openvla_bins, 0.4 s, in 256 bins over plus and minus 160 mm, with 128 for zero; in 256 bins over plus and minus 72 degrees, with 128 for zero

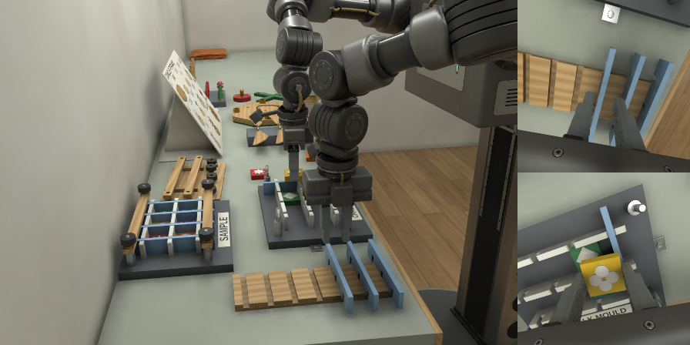R 82 -3 1178, 4 92 39, 2 -39 92, 43. L 137 110 891, 4 92 39, 99 -8 7, 24. Base. Camera 1304, -4 -92 -39

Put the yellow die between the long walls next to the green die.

125 155 83 128 121 125 78 128 128 128 128 128 128 55 128 128 128
